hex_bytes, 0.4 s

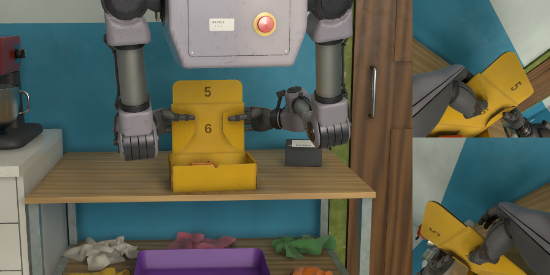R 72 302 1966, -99 10 -13, -13 2 99, 62, tips 15 8 125, 24 84 125, 5 85 126, -14 85 122, -36 85 109. L -51 295 1925, 99 8 14, 15 -1 -99, 5, tips 15 -36 123, 21 -56 125, 5 -56 124, -12 -57 120, -30 -56 109. Base. Camera 1309, 0 18 98, 100 1 0

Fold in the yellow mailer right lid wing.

ABF8065287E45C78FF6ED8007FC8028008008008008008008008008008008008007F2802801800800800FFF8417D97D98008008008007DA826800800800800800800800800800
